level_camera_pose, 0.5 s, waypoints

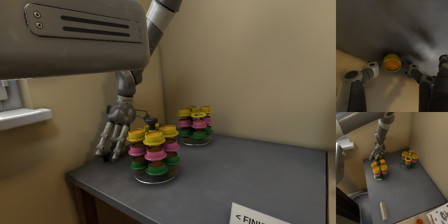R -219 284 748, -26 96 3, -13 0 -99, 43, tips 0 -35 176, 30 118 163, 0 32 177, -30 117 163. Camera 324, -2 22 98, 100 8 0
R445571437474596503487500401043t500500500i500500500m500500500r500500500

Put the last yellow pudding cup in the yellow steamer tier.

R458557436475596508471500404028t500510498i500485510m500485496r500485510
